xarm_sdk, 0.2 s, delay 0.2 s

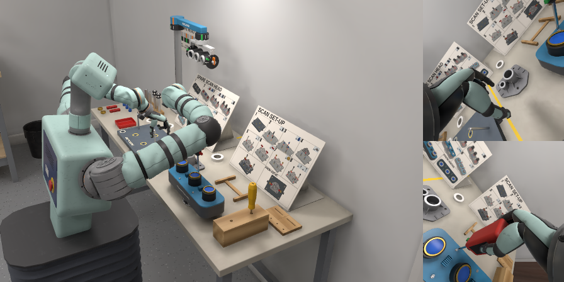R 500 63 1058, 0 -7 -100, 100 7 -1, 35, tips 12 14 105, 17 61 105, 4 62 105. L 442 300 970, 0 1 -100, -100 9 0, 40, tips 13 -3 105, 13 -75 105, 6 -37 62. Base. Camera -151 -1180 1746, 44 77 -46, 87 -49 1
right.set_servo_cartesian([500.1, 63.0, 1058.4, -179.7, 4.0, 94.3])
right.set_gripper_position(371)
right.move_thumb(12.4, 13.9, 104.7)
right.move_index(16.6, 61.3, 104.9)
right.move_middle(4.0, 61.9, 104.9)
left.set_servo_cartesian([441.7, 300.3, 969.5, 179.7, 0.3, -94.9])
left.set_gripper_position(426)
left.move_thumb(12.9, -3.0, 105.0)
left.move_index(12.8, -75.2, 105.5)
left.move_middle(5.7, -36.7, 62.4)
base.move(0.0, 0.0, 0.0)

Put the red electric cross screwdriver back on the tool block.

right.set_servo_cartesian([500.2, 62.9, 1056.1, -179.5, 3.9, 94.2])
right.set_gripper_position(215)
right.move_thumb(17.5, 60.9, 81.8)
right.move_index(16.7, 30.6, 92.4)
right.move_middle(4.4, 44.3, 98.4)
left.set_servo_cartesian([441.9, 300.3, 969.3, 179.7, 0.3, -94.9])
left.set_gripper_position(419)
left.move_thumb(12.6, -3.9, 104.9)
left.move_index(12.7, -74.8, 105.3)
left.move_middle(5.7, -36.7, 62.5)
